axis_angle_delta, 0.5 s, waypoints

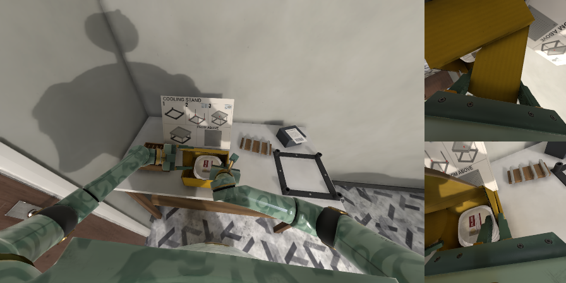R 445 -15 151, 78 -2 -63, -8 -99 -6, 14. L 474 149 152, 32 -87 -38, 76 -1 65, 83. Base. Head 6 49. Camera 105 8 702, 66 7 -75, 10 -99 0

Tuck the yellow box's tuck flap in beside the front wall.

right position: -3.7 -3.1 4.5; rotation: -0.04 0.70 0.72 0.9; gripper: 1.4
left position: -0.1 0.0 0.0; rotation: 0.06 -0.69 -0.72 0.7; gripper: 7.7
base: 0.0 0.0 0.0
head: -0.2 0.0
